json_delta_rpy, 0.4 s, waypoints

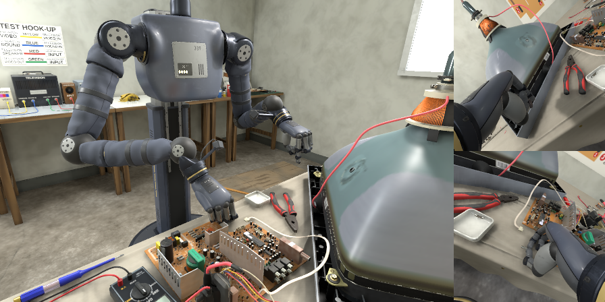R 465 -75 696, 1 24 -97, 99 11 4, 0, tips 18 37 106, 19 52 108, 7 44 69, -9 40 61, -21 39 55. L 435 225 802, 32 1 -95, -95 5 -32, 0, tips 21 -44 80, 18 -47 124, 6 -44 75, -10 -40 66, -22 -39 60. Base. Camera 955 -409 1108, -78 53 -34, 55 83 2

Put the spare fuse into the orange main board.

{"right": {"position": {"x": -0.9, "y": -3.9, "z": 21.0}, "thumb": {"thumb_x": 0.3, "thumb_y": 2.1, "thumb_z": -0.9}, "index": {"index_x": 0.8, "index_y": -1.9, "index_z": -1.5}, "middle": {"middle_x": 0.0, "middle_y": 0.0, "middle_z": -2.0}, "ring": {"ring_x": 0.0, "ring_y": 1.0, "ring_z": -1.5}, "little": {"little_x": -0.1, "little_y": 1.0, "little_z": -1.7}}, "left": {"position": {"x": 0.2, "y": 0.0, "z": -0.2}, "rotation": {"roll": 0.2, "pitch": -0.1, "yaw": 0.1}, "thumb": {"thumb_x": 0.0, "thumb_y": -0.1, "thumb_z": -0.2}, "index": {"index_x": -0.4, "index_y": 0.3, "index_z": -0.4}, "middle": {"middle_x": -0.2, "middle_y": 0.6, "middle_z": -0.2}, "ring": {"ring_x": 0.0, "ring_y": 0.0, "ring_z": -0.1}, "little": {"little_x": 0.2, "little_y": 0.5, "little_z": 0.0}}, "base": {"forward": 0.2, "left": 0.0, "turn_left": 0.0}}
